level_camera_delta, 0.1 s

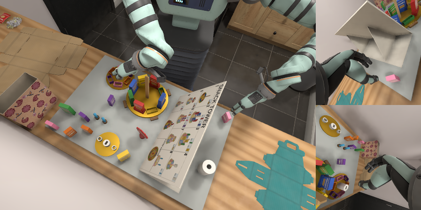R -97 549 396, -16 85 50, -94 3 -35, 36, tips 13 15 104, 20 63 105, 5 63 105. L 367 650 301, 0 100 1, 83 0 55, 36, tips 13 -15 105, 21 -63 106, 5 -64 106. Base. Camera 825, 4 90 43, 100 -4 0

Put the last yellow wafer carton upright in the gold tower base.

R500517501500500500501t500500500i500501500m500500500 L500518501500500500501t500500500i500500500m500500500 B500500500
